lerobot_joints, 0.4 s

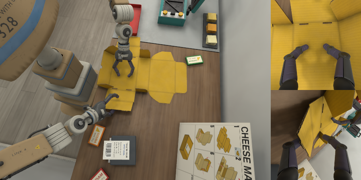R joints 69 46 -112 96 -8 -1 43, 435 -147 64, 35 66 -66, -6 72 69, 37, tips 0 -27 146, 0 27 147. L joints 65 18 -98 72 -37 2 145, 420 28 18, 8 -57 -81, -99 -13 0, 42, tips 0 29 146, 0 -29 146. Torso joints 563. Base. Camera 584 -284 724, -10 32 -94, 97 25 -2
{"right_j1.pos": 69.3, "right_j2.pos": 46.0, "right_j3.pos": -111.8, "right_j4.pos": 95.6, "right_j5.pos": -7.8, "right_j6.pos": -1.0, "right_j7.pos": 43.4, "right_grip.pos": 30, "right_thumb_x.pos": 0.0, "right_thumb_y.pos": -27.3, "right_thumb_z.pos": 146.5, "right_index_x.pos": 0.0, "right_index_y.pos": 26.6, "right_index_z.pos": 146.6, "left_j1.pos": 65.2, "left_j2.pos": 18.2, "left_j3.pos": -98.1, "left_j4.pos": 72.0, "left_j5.pos": -36.9, "left_j6.pos": 1.7, "left_j7.pos": 145.3, "left_grip.pos": 33, "left_thumb_x.pos": 0.0, "left_thumb_y.pos": 29.3, "left_thumb_z.pos": 146.1, "left_index_x.pos": 0.0, "left_index_y.pos": -29.2, "left_index_z.pos": 146.4, "t1.pos": 563.2, "forward.pos": 0.0, "left.pos": 0.0, "turn_left.pos": 0.0}

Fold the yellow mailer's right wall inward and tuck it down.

{"right_j1.pos": 70.1, "right_j2.pos": 40.1, "right_j3.pos": -110.6, "right_j4.pos": 101.9, "right_j5.pos": -10.7, "right_j6.pos": -15.9, "right_j7.pos": 44.4, "right_grip.pos": 34, "right_thumb_x.pos": 0.0, "right_thumb_y.pos": -30.7, "right_thumb_z.pos": 145.5, "right_index_x.pos": 0.0, "right_index_y.pos": 29.0, "right_index_z.pos": 146.6, "left_j1.pos": 64.1, "left_j2.pos": 17.0, "left_j3.pos": -98.9, "left_j4.pos": 70.0, "left_j5.pos": -36.3, "left_j6.pos": 1.4, "left_j7.pos": 144.4, "left_grip.pos": 39, "left_thumb_x.pos": 0.0, "left_thumb_y.pos": 30.0, "left_thumb_z.pos": 146.7, "left_index_x.pos": 0.0, "left_index_y.pos": -36.1, "left_index_z.pos": 148.6, "t1.pos": 562.5, "forward.pos": 0.0, "left.pos": 0.0, "turn_left.pos": 0.0}
